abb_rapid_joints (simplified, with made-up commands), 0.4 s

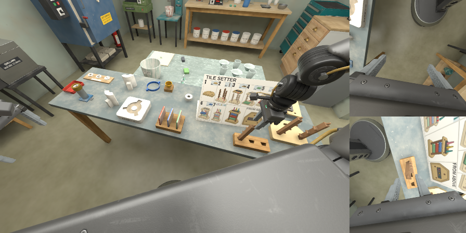R joints -22 130 -13 137 -38 2 -100, 307 -468 210, 0 0 -100, 87 -48 0, 40. L joints 147 55 -132 132 -76 27 -132, 380 380 344, 0 0 -100, -94 35 0, 110. Torso joints 805. Base. Camera 121 -18 671, 56 -15 -81, -25 -97 0
T_ROB_R: MoveAbsJ [-22.2,129.8,-12.6,136.5,-37.6,1.8,-100.1], v10, fine, tool0;
T_ROB_R: g_MoveTo 39.8;
T_ROB_L: MoveAbsJ [147.4,55.1,-132.5,132.0,-76.0,27.0,-131.7], v10, fine, tool0;
T_ROB_L: g_MoveTo 110.0;
Set_torso [805.4];
Set_base [0.0,0.0,0.0];

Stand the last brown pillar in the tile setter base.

T_ROB_R: MoveAbsJ [-25.4,128.2,-11.8,135.5,-37.3,-0.4,-100.8], v40, fine, tool0;
T_ROB_L: MoveAbsJ [147.2,54.9,-132.4,131.9,-75.9,27.0,-131.7], v10, fine, tool0;
